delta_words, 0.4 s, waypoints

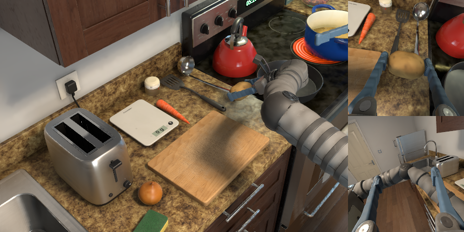R 403 543 885, -82 7 -57, -56 10 82, 124. L 207 889 1178, -58 62 53, 68 0 73, 90. Camera 981, -3 65 76, 100 4 0

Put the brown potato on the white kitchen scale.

L left 4 up 12 near 1 tipaway 0 close 10
